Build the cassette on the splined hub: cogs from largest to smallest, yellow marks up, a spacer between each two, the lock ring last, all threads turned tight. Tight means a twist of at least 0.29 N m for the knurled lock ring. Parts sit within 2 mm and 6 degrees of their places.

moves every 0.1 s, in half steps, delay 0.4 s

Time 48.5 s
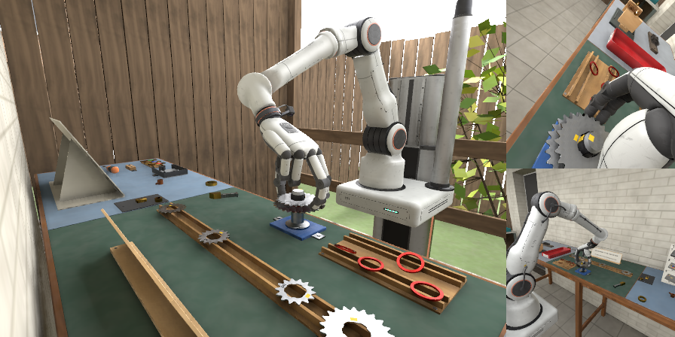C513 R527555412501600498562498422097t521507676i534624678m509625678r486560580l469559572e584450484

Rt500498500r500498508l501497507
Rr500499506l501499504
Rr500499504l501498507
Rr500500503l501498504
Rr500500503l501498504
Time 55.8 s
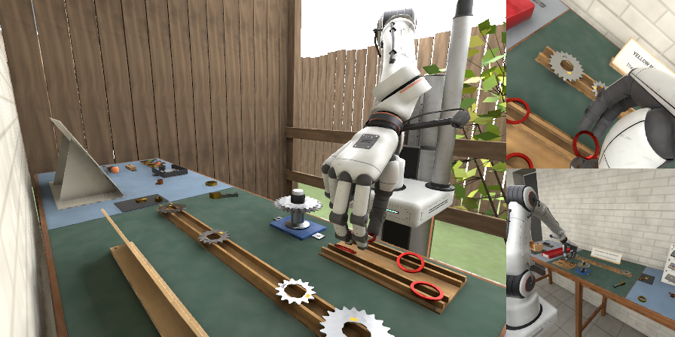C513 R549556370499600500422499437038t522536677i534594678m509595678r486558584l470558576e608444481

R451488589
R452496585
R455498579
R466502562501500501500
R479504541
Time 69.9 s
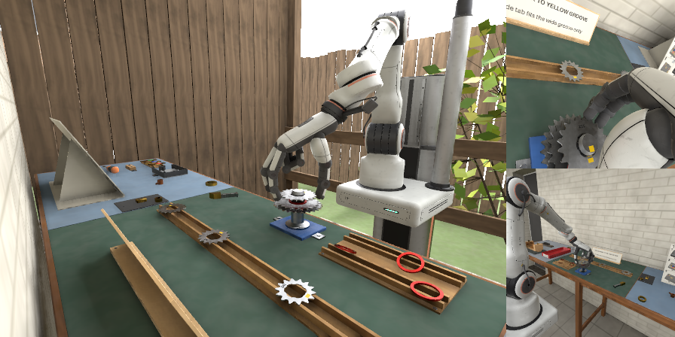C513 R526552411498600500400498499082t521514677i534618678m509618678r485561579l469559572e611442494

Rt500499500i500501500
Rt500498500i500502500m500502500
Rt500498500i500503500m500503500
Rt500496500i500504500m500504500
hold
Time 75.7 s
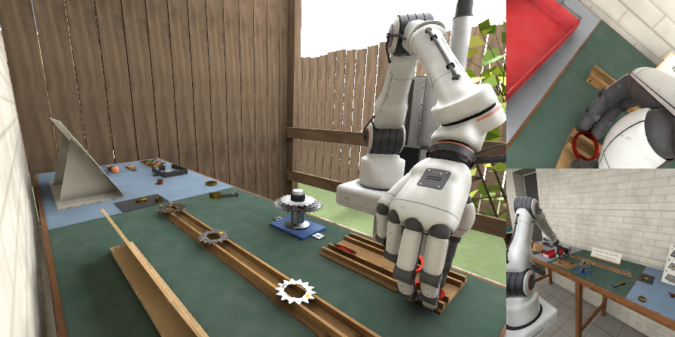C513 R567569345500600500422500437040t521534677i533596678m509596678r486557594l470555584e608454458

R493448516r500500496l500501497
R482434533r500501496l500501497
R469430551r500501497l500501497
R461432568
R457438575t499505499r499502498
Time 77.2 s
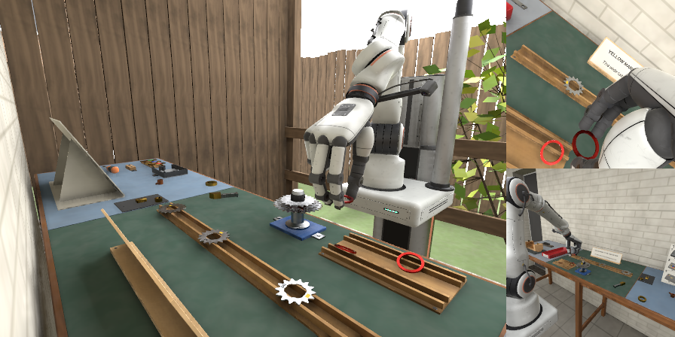C513 R542544385499600499422499437038t521536677i534596678m509596678r486559583l469558575e612442493

R464502562
R476506541
R487510521
R496512507
hold
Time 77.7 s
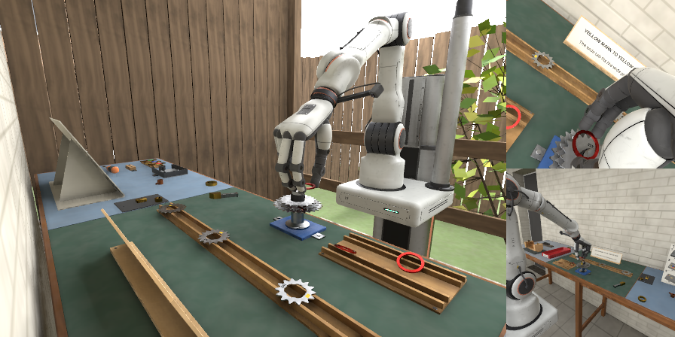C513 R529544408500600498422499437038t521536677i534596678m509596678r486559583l469558575e617441503

R500500500
hold
hold
R500498503
R499502501
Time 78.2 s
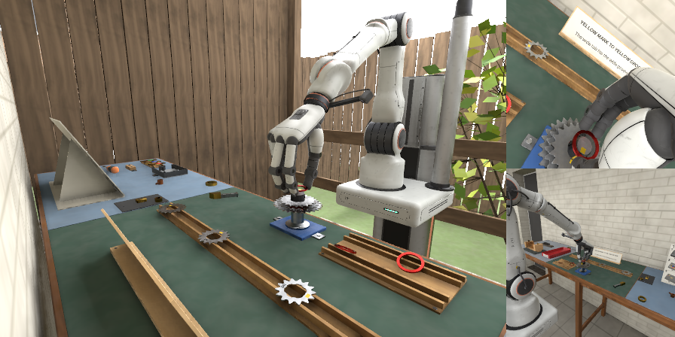C513 R527547411499600499422499437038t521536677i534596678m509596678r486559583l469558575e617441503

R499508501
R499512501
R500512503
R500512503
R500508503
R500504503t500503499m500497499
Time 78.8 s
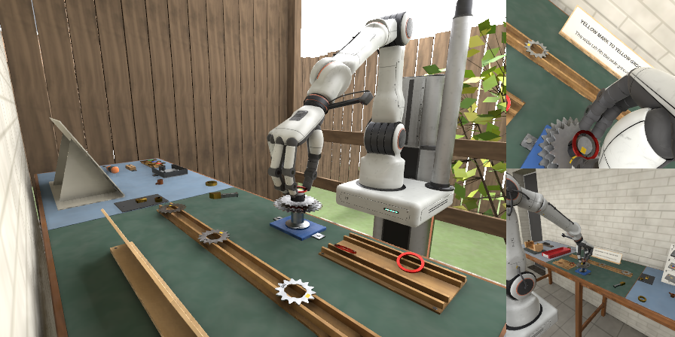C513 R526548411499600499422499437038t521536677i534596678m509596678r486559583l469558575e617441502

Rt500501500i500499500m500499500
Rt500499500i500501500m500501500
Rt500499500i500502500m500502500
Rt500498500i500503500m500502500
Rt500497500i500503500m500502500
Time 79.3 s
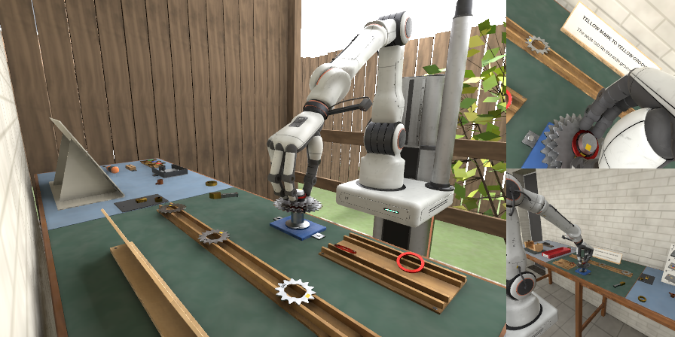C513 R526552411499600499422499437038t521536677i534596678m509596678r486559583l469558575e616441501

Rt500495500i500504500m500504500
R500498500t500495500m500503500
Rt500496500
Rt500497500
hold
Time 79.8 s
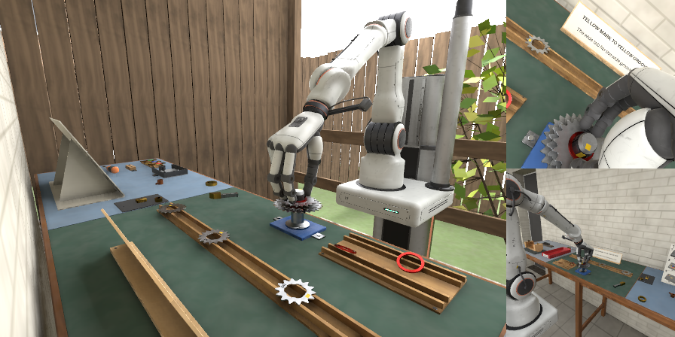C513 R526552412499600499422499437044t521534676i534599678m509599678r486559583l469558575e616441501

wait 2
R497492503t500500501
R493484504t500497501i500504500m500504500r500499502l500499502
R477470509500498500500t500492500i500509500m500509500r500501504l501497504
R456462516500496500500t500488500i500514500m500514500r500500505l501497504
R431468522500496500500t500486500i500515500m500515500r500500505l501498504
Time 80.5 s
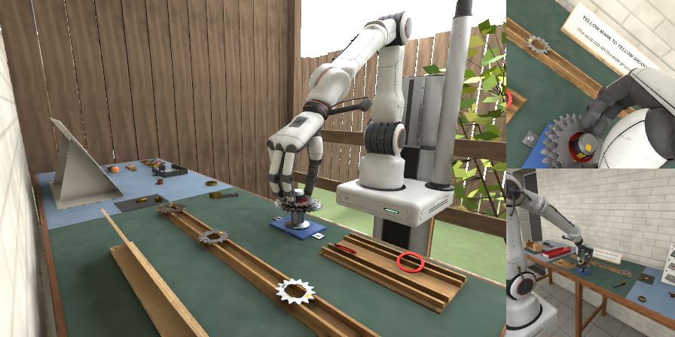C513 R526552411499600500422499437051t521529676i534601678m509601678r486559583l469558575e616441501

R414480527499496501500
R407490532499494501500r500500503l501500503
R404494532499494501500m500502500r500500503
R405498530499496501500l500501502
R404498532500496503500r500499502
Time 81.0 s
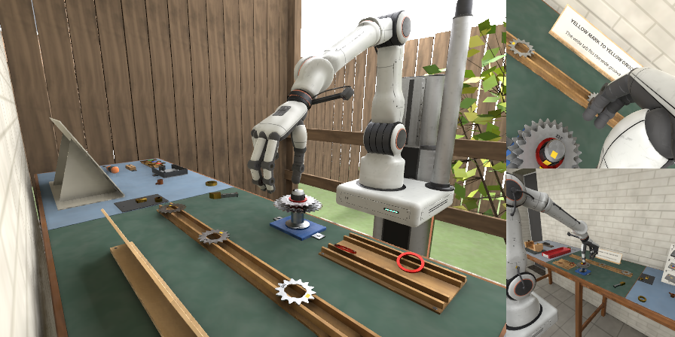C513 R514545415499600500424499435081t521515677i534618678m509618678r486559589l470554581e614441500

R407498532500496503500l500501502
R405496530500496503500r500499501
R405500530499494501500
R408504530499494501500
R408518530499496504500
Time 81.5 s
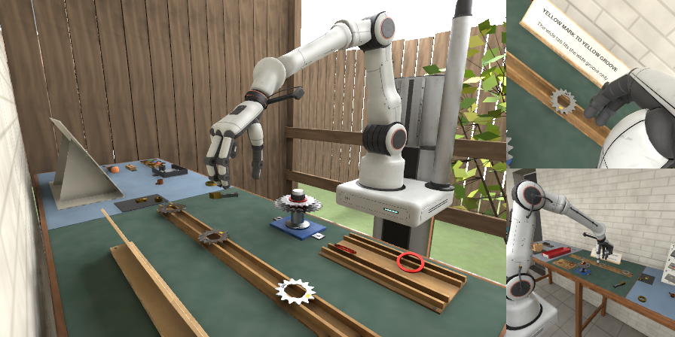C513 R488544423500600499428499431087t521512677i534620678m509621678r486558593l469555584e598444493

R411534530499496504500
R415548529
R418552526500496503500
R429552523500496503500
R438548520499496504500
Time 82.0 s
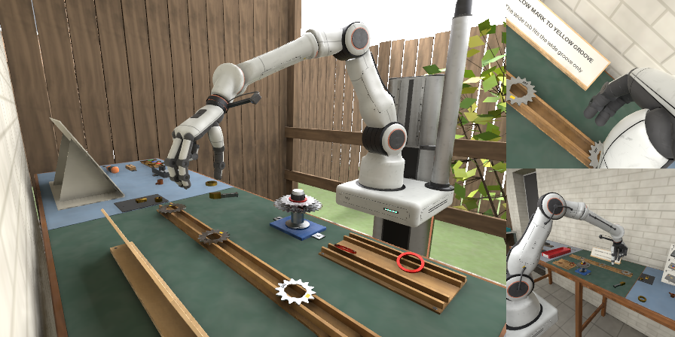C513 R462548431499600499432498427087t521512677i534620678m509621678r486557594l470555585e578451490

R460532514
R483514506
R496500501
hold
R501496499500500500500
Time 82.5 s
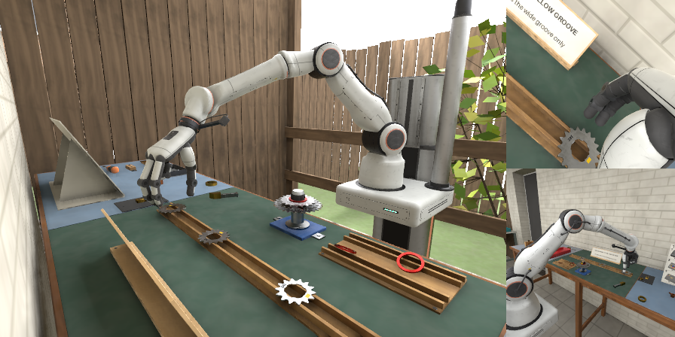C513 R441562438499600498435498424087t521512677i534620678m509621678r486557594l470555585e557466489

hold
hold
hold
hold
R503494500
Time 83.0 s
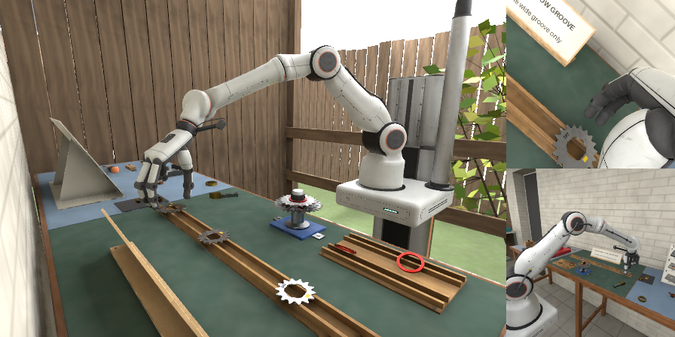C513 R440563438499600498435498424087t521512677i534620678m509621678r486557594l470555585e555468489

R504494499
hold
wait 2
R504498501t501499500
R504502501t501503500i500498500m500498500r500500499l501500499
R504510501t500501500r500499500l501500500
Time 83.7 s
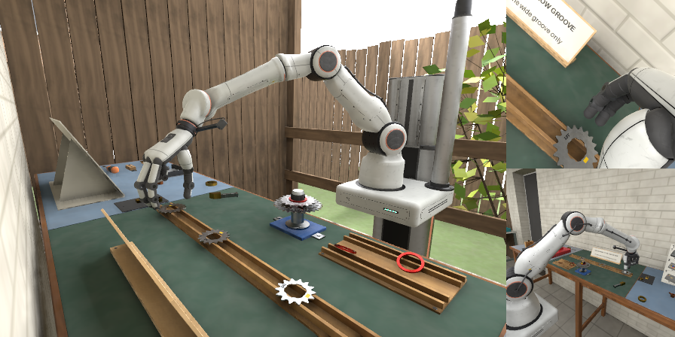C513 R440563438498600498435498424087t521512677i534620678m509621678r486557594l470555585e555468489

R504516501i500499500m500499500
R504520501t500504500i500498500m500497500r500500498l500500498
R503516500t500499500i500500499m500499500r500501500l500500499
R503510500t500503500i500498500m500498500r500501499
R503504500t500500499i500498500m500498500r500500502l500500501
R501500501t500507500i500494501m500495500
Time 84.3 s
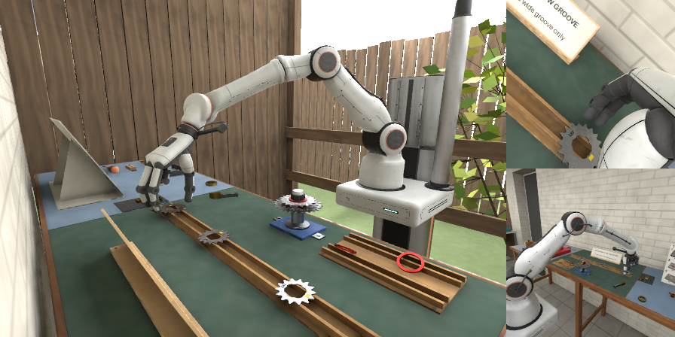C513 R441566438499600498435498424085t521513677i534619678m509619678r486557594l470555585e555468489

Rt500504500i500495500m500495500
Rt500505500i500495500m500495500
Rt500499500i500499500m500499500
Rt500504500i500499500m500499500r500500498l501500499
Rt500507499i500498499m500498499r500500496l501501496
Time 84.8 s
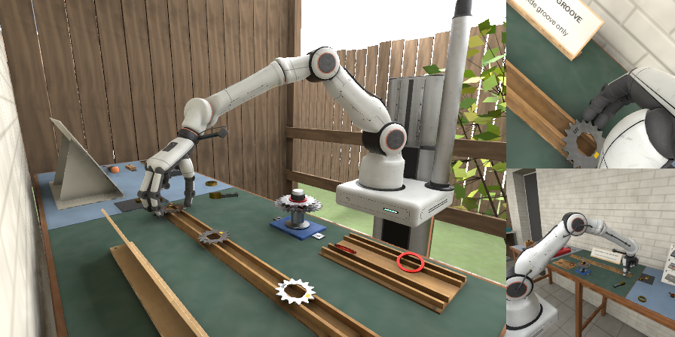C513 R441569438498600498435498424075t521518677i534614678m509614678r486557594l470555584e554469489

R503492500r500500496
R503482500500502500500t500507499i500496500m500496499r500500496l501501496
R507462499500504500500i499495500m500495499r500500496l501501497
R516444496500508500500r500500496l500501497
R540432488500520500500r500501496l500501497
R561430481500530500500r500501496l500501497
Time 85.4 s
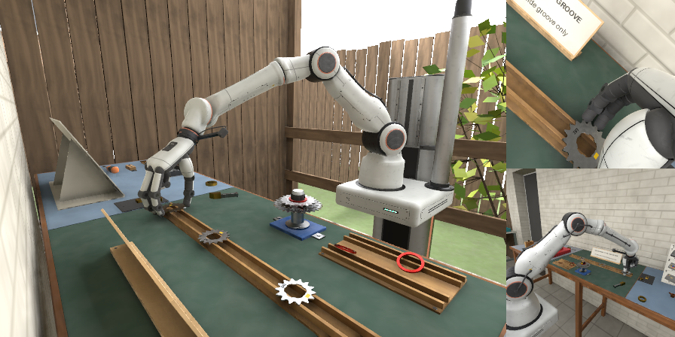C513 R441569438499600498434498424071t521520676i534612678m509613678r486557590l470556581e555469489

R575434476501534501500
R578442475503534500500t501507500r499501497l500501497
R578454475501534499500
R573464477501532499500
R571476477501530499500i500497500m500497500r500502499
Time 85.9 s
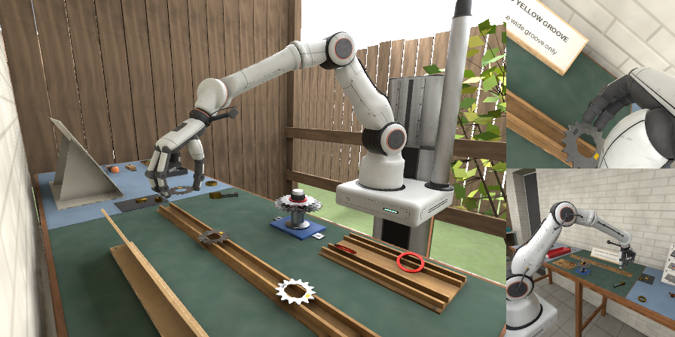C513 R450553435498600498422497438071t521520676i533611678m509612678r486558584l470558576e566459489

R571486477501530499500
R571494477504530499500
R573496477504530499500
R579498477501534499500
R589498473501538499500
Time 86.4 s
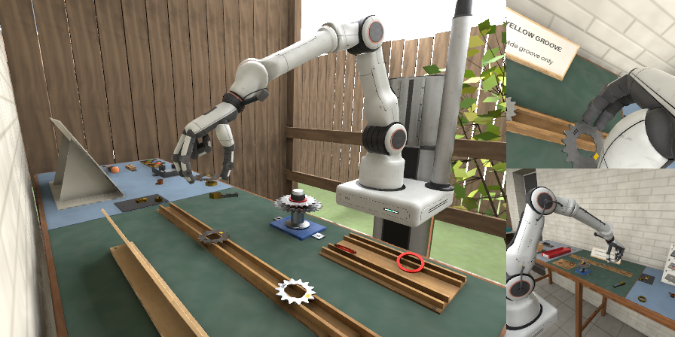C513 R470544429497600498406496465071t522520677i534611678m509612678r486559581l469559573e588447489

R597498470501542499500
R600498470501544499500
R600498470503544497500
R602498468503544497500
R596500468503542497500
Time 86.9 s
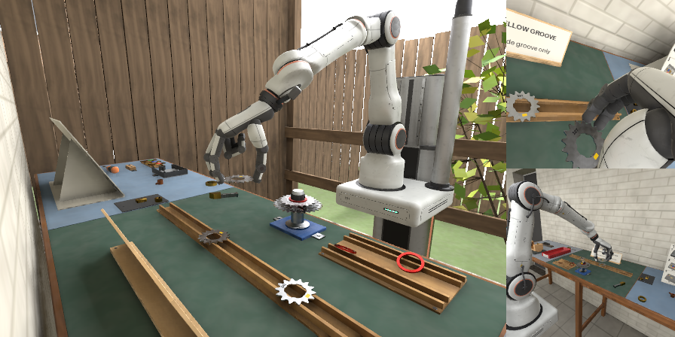C513 R492544422496600499400496498071t522520677i534612678m509612678r486560581l469559573e601444490

R583504473501540496500
R566510478501534496500
R541514490501520496500
R520514497501510496500
hold
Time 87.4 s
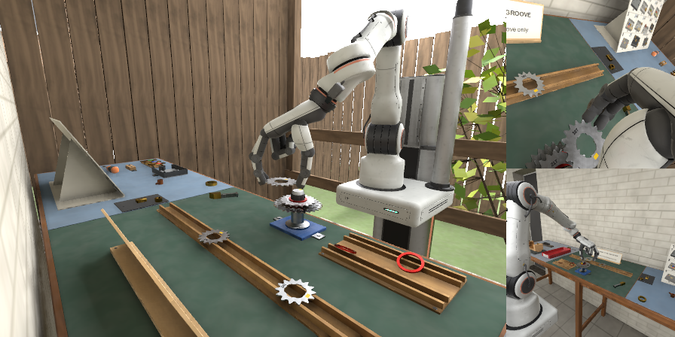C513 R518544413495600500408495539071t522520677i534612678m509612678r486560581l469559573e607443487

R501500501
hold
hold
hold
hold
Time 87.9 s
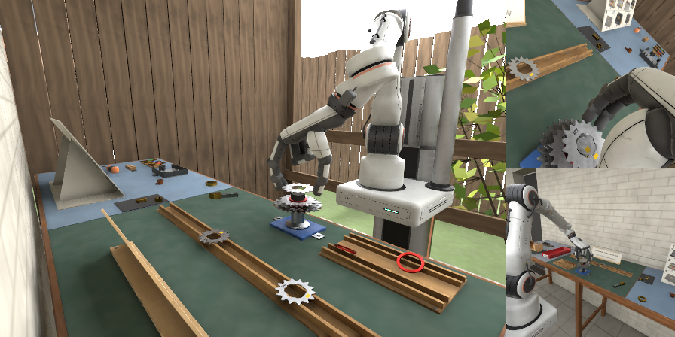C513 R526547411497600501414497551071t522520677i534612678m509612678r486560581l469559573e606444481

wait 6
R500498503
hold
hold
hold
R497498503
R497502503
R499508504
R500512503
R500512503t499507499m500496499r499501499
R500512503
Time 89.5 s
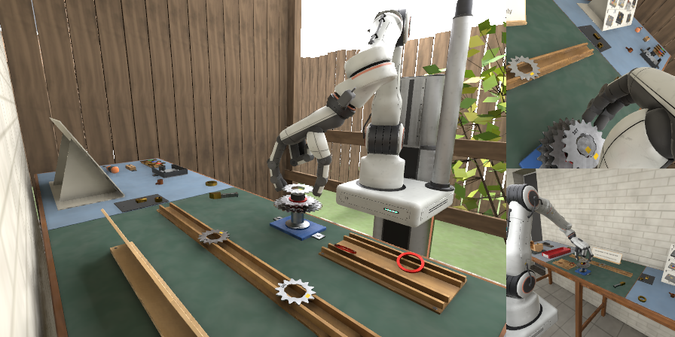C513 R526548411497600502414497551071t522520677i534612678m509612678r486560581l469559573e605445481

R500508503
R500504503t500505500i500498500m500497500
Rt500502500i500499500m500499500
Rt500499500i500501500m500501500
Ri500502500m500502500
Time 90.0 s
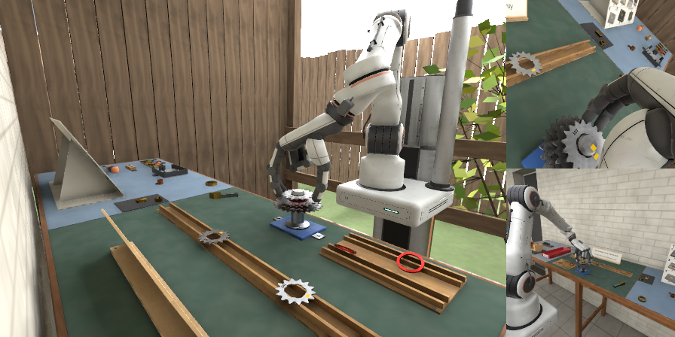C513 R526552411498600502414497551071t521519676i534611678m509612678r485561581l469559573e605445480

Rt500498500i500502500m500502500
Rt500498500i500503500m500503500
Rt500495500i500505500m500505500r500499502l500499502
R501498501t501496500m500504500r500498506l501498505
Rt501498500r500499505l500498504
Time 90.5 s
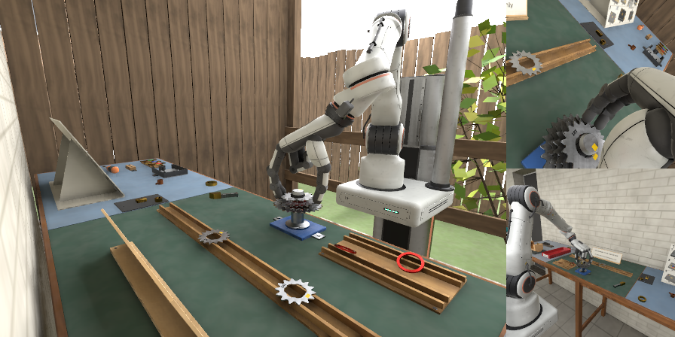C513 R526552411498600501414497551074t521518676i534613678m509613678r485561580l469559573e605445480

Rt500501500r501496505l501497505
R500496503t500501500r501497505l501497504
R500490503r500498505l502498504
R500484503
R499478501r500500502l501501502
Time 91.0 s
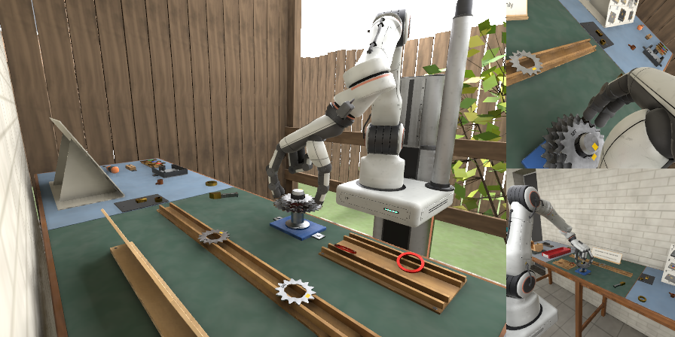C513 R526552411497600501414497551083t521514677i534618678m509618678r486559586l469557578e605445480

R499476501r500501502l500501502
R501484501r500501502
Rl500501502
R500498503
Rr500500501
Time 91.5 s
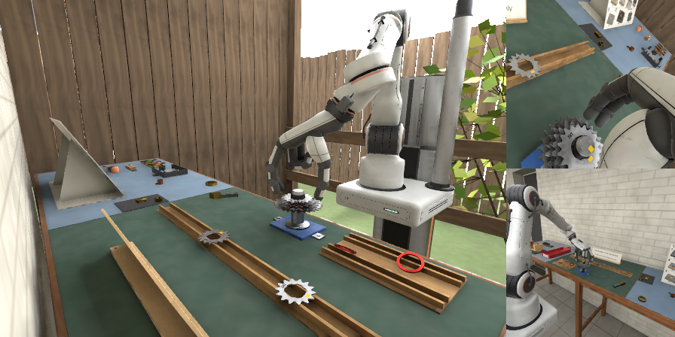C513 R526549411497600501414497551082t521514676i534618678m509618678r486556592l470555583e605445481

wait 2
Rt500499500i499502500m500499500
Rt500493501i497510501m499483494
Rt500482501i493520501m498457472
Rt500476500i492521500m499450446
Rt501481499i492518497m501465443
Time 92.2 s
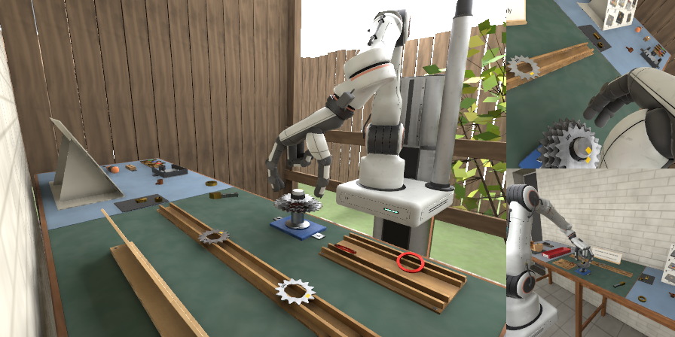C513 R526548411497600501414497551082t521514676i534618678m509618678r486557594l470556585e605445481

Rt500488498i494510497
Rm501496486
Rm500500492
Rm500501494
Rt500499500
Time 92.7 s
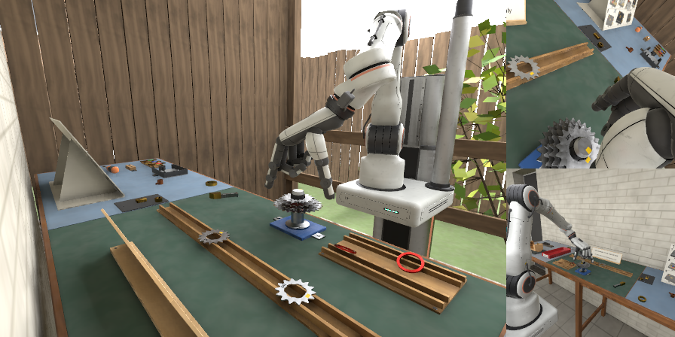C513 R526548411497600502414497551094t522488676i524644678m508563618r486557594l470556585e605445481

R501496501
R501494501
R503492500499502501500t500509501i500496501
R506486494496504501500t500512502i500491502
R511482489493504504500t500512501i500490501
R517482483490506504500t500511500i500488500
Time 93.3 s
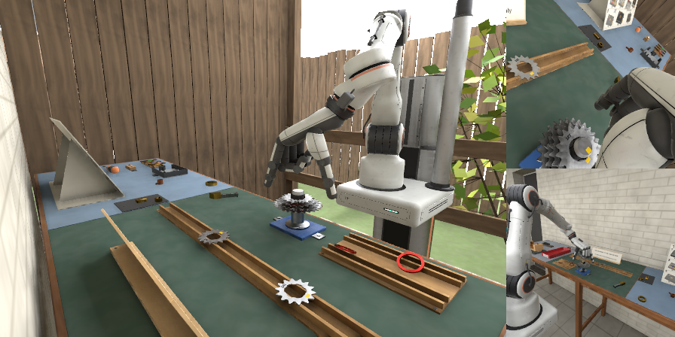C513 R526548411497600502414497551100t521484675i521648676m509562606r486557594l470556585e605445481

R522484474487510507500t500510500i500489500
R527490467486512509500t500511500i500488500
R532496464487514507500t500512500i500487500
R534498460487514507500t500511500i500488500
R534498457487512510500t500510500i500488496
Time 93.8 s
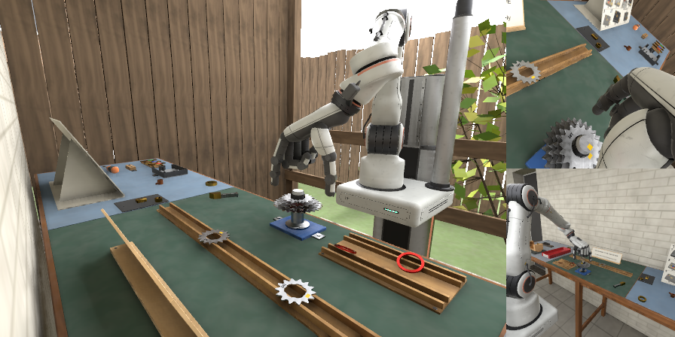C513 R528545408495600497416497554078t521499677i521635678m509562606r486557594l470556585e607444482

R535500459487512510500t500508497i500488489
R535502459486512509500t500509491i501488481
R534506460487512507500t501510483i501494488
R534514463489514509500i501497491
R531520466487512510500t500503491i501498496
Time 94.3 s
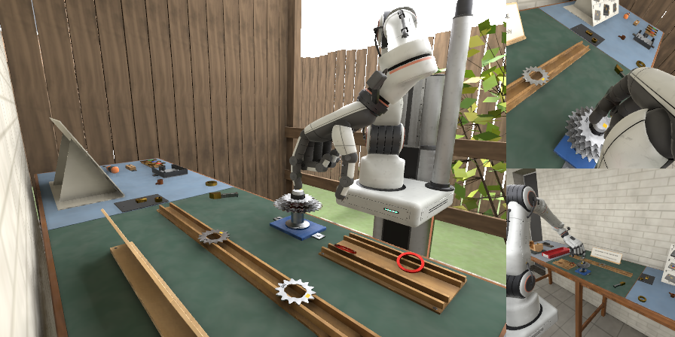C513 R536544397485598486424498565051t521516677i521615677m509562606r486557594l470556585e608445478

R525526472489510509500t501504493i500500502l500500499
R520532477490508507500t501507494i500498504m500500497r500500498l500500498
R513536484493506507500t500502497i500499498m500500499r499500500l501500500
R508536494496504504500t499500504i500496497r500500499l501500500
R504534499t500504503i501493496m500500497r500501497l500500497
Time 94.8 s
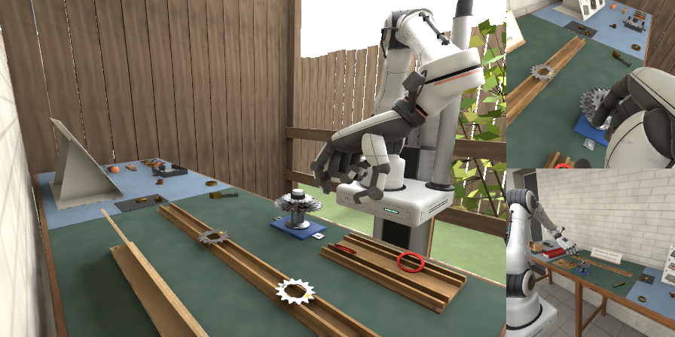C513 R545548385473594477433499574031t523529660i523602657m509562606r486557594l470556585e610448470

R501534501t501499500i500502500m500500501r500500501l500500501
R501534501t501499497i500502499l500500501
R500528503t500496497i499504499r500500502
R500524503i500501499
R500518503i500501500
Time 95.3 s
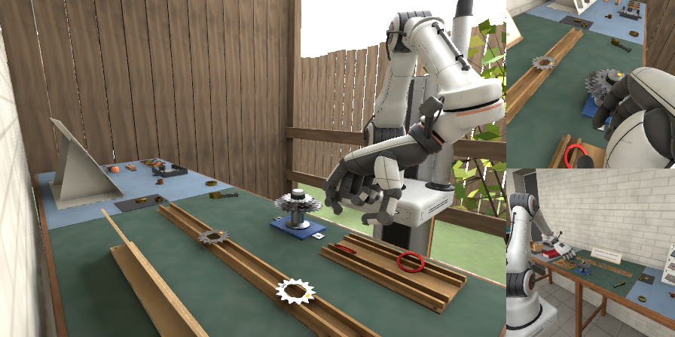C513 R548558380467591474437499578025t522534658i523598657m509562604r486557592l470556583e610451463

R500510503
R500502503
R500498503
hold
hold
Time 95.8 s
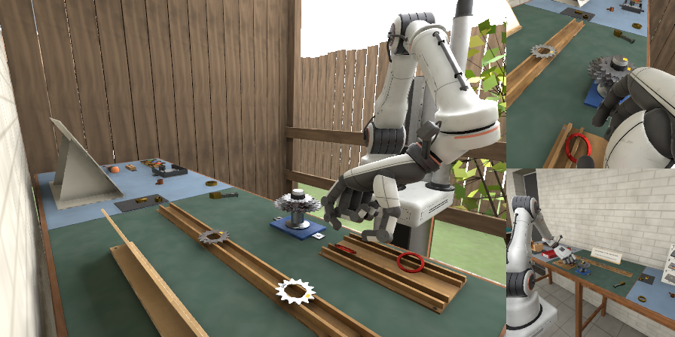C513 R548566380467591474437499578028t523532654i523601656m509562605r486557594l470556584e609453459

R497500500
R494504497
R491512497
R491516497
R491514497
R493506496
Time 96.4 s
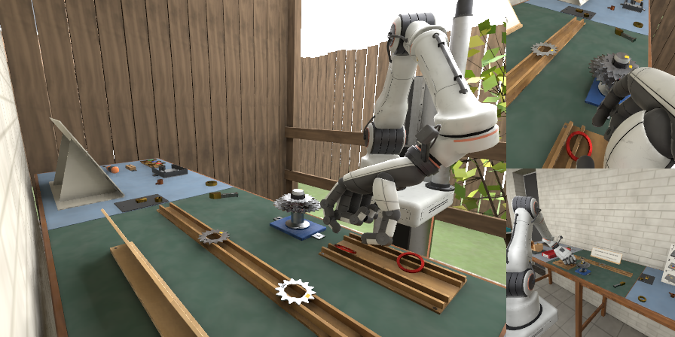C513 R548568380467591474437500578028t523532654i523601656m509562605r486557594l470556584e609453459

hold
hold
R500496503
hold
hold
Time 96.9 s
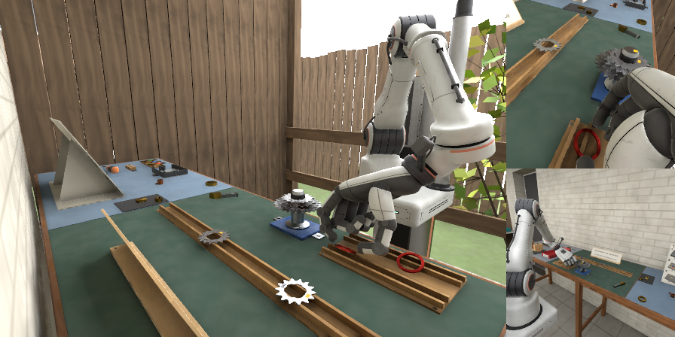C513 R545572378467591474437500578028t523532654i523601656m509562605r486557594l470556584e608455455

R500500503
R499502501
R497502500
R497502500
R499502501
R500496503
hold
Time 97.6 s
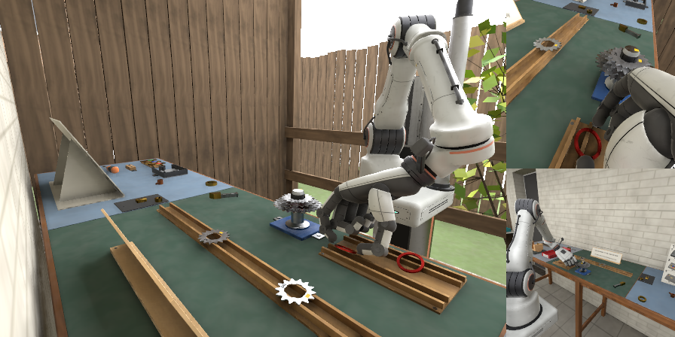C513 R545572378467591474437500578028t523532654i523601656m509562605r486557594l470556584e608456455

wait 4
Rt501504500i500499500
R501498501t501509500i501493500
Rt501512500i501488500
Rt500501500i500499500
Rt500502499i500499499m500500497r500500497l501500498
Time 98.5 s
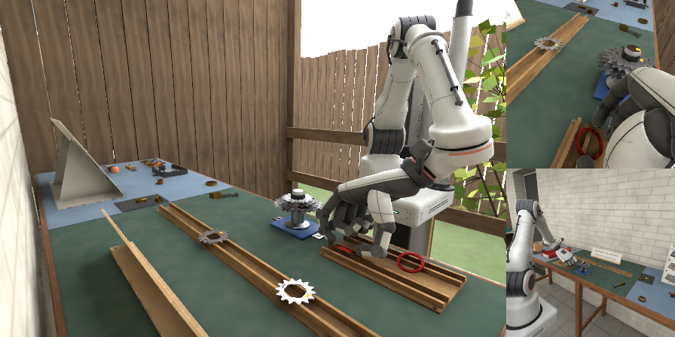C513 R545573378467591474437500578028t523532654i523601656m509562605r486557594l470556584e608456455

Ri500499498m500499495r500500496l501500496
Rt500503499i500497499r500500496
Rm500500495r500500496l501501496
Rt500503499m500500496r500500496l501501496
R499498501m500500496r500501496
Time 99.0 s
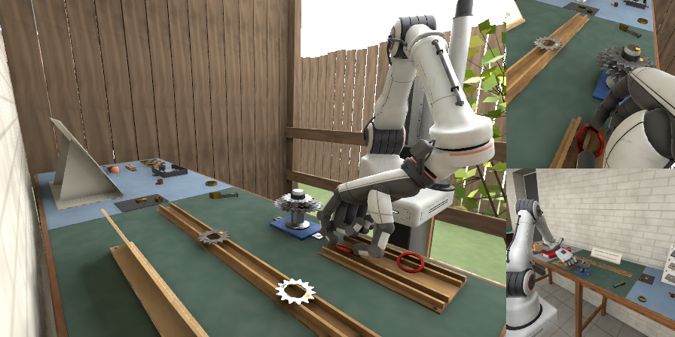C513 R545573378467591474437499578020t524538654i524597656m509562604r486557592l470556583e608456455

Rm501500496r500501496l500501497
Rm501500496l500501497
Rm500501497r499501497
hold
Rm500502498r499502498l500501499
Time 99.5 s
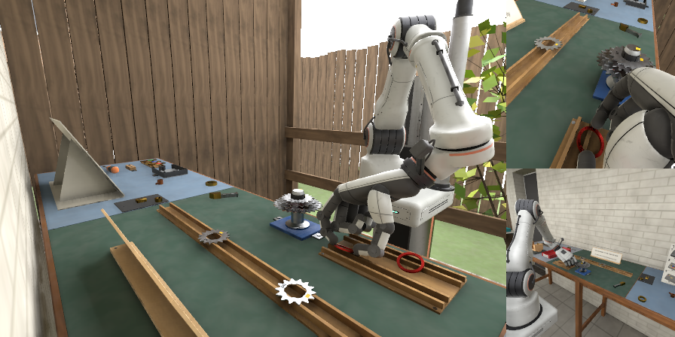C513 R545573378467591474437500578020t524538654i524597656m509561596r486557586l470557577e608456454

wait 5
R499500501
hold
R499498501
hold
hold
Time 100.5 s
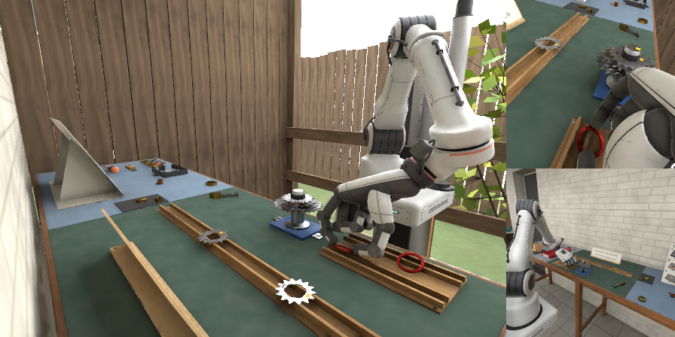C513 R545573378467591474437500578021t524538654i524597656m509564591r486559582l469559574e608456454

R500492503
R500488503
R499486501
R499480501499498499500
R494462511501490496500t501503499r500501500
R487444524506480494500t500502500i500498500m500499502r500500501l501499501
R473432541510466490500m500499503r500500502l501499502
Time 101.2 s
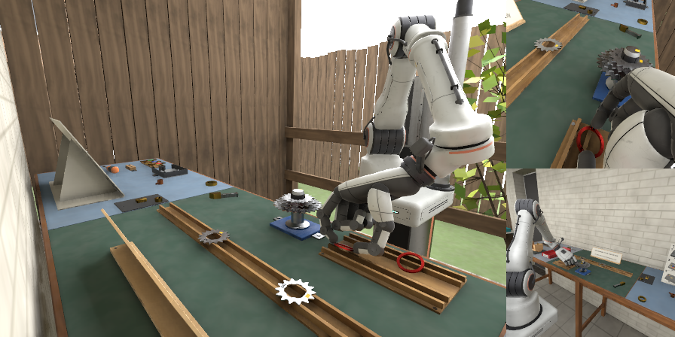C513 R545572378467591474437500578021t524538654i524596656m509564591r486559582l469559574e608456455

R462428558517452486500m500499504r500499503l501499503
R455432571520444486500t501503499
R454442575521440487500i501497499m500500501
R455464574523440491500t501504499m500500499r500501499l500500499
R455480571525440494500m500500498r500501498
